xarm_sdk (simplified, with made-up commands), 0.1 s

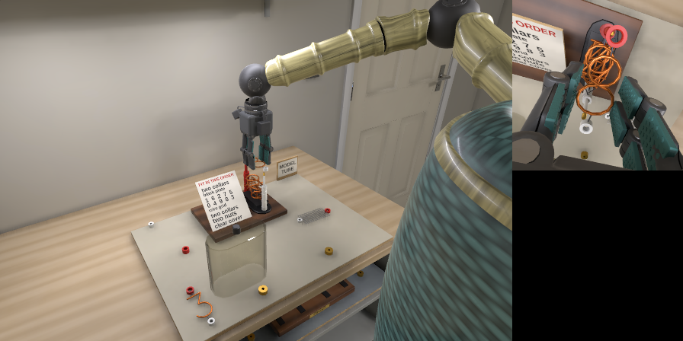R 738 95 190, 0 0 -100, 21 -98 0, 42. Base. Camera -105 398 648, 82 -29 -49, -34 -94 -2
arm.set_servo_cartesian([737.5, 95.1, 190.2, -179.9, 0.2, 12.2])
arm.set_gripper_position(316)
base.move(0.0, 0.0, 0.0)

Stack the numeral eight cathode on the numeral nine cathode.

arm.set_servo_cartesian([738.0, 100.2, 183.4, -179.8, 0.1, 12.1])
arm.set_gripper_position(272)
base.move(-0.1, 0.0, 0.0)
